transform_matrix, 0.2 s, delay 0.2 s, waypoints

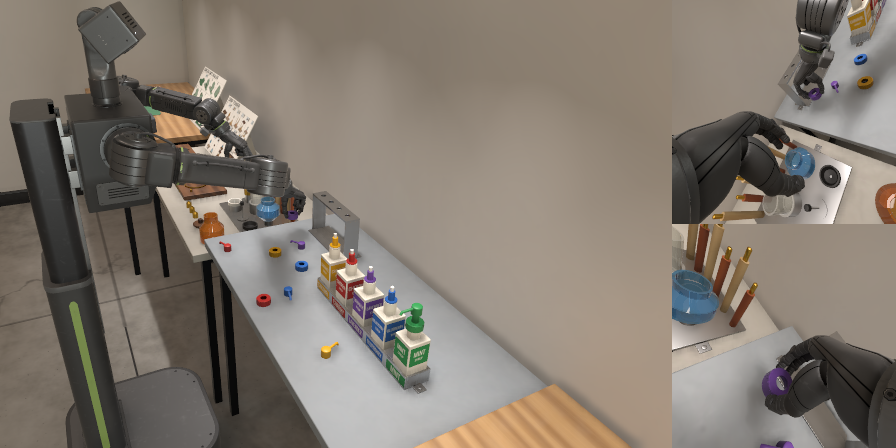R 569 74 83, 0 0 -100, 94 34 0, 32, tips 13 16 104, 20 60 106, 5 61 105, -9 35 47, -18 35 43. L 453 269 203, 0 0 -100, -87 50 0, 45, tips 12 -11 104, 20 -68 105, 5 -68 106, -8 -34 55, -18 -33 50. Base. Camera -51 -1329 829, 44 78 -45, 88 -47 4
right matrix: -0.339 0.941 0.000 0.569 0.941 0.339 0.000 0.074 0.000 0.000 -1.000 0.083; gripper: 0.032; thumb: 0.013 0.016 0.104; index: 0.020 0.060 0.106; middle: 0.005 0.061 0.105; ring: -0.009 0.035 0.047; little: -0.018 0.035 0.043
left matrix: -0.498 -0.867 -0.003 0.453 -0.867 0.498 -0.002 0.269 0.003 0.002 -1.000 0.203; gripper: 0.045; thumb: 0.012 -0.011 0.104; index: 0.020 -0.068 0.105; middle: 0.005 -0.068 0.106; ring: -0.008 -0.034 0.055; little: -0.018 -0.033 0.050
base: 0.000 0.000 0.000

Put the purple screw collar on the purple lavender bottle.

right matrix: -0.334 0.943 -0.001 0.568 0.943 0.334 -0.005 0.074 -0.004 -0.003 -1.000 0.126; gripper: 0.018; thumb: 0.014 0.032 0.100; index: 0.019 0.052 0.103; middle: 0.005 0.054 0.103; ring: -0.008 0.035 0.047
left matrix: -0.488 -0.873 0.005 0.454 -0.873 0.488 -0.002 0.269 -0.001 -0.006 -1.000 0.203; thumb: 0.012 -0.010 0.104
base: 0.000 0.000 0.001
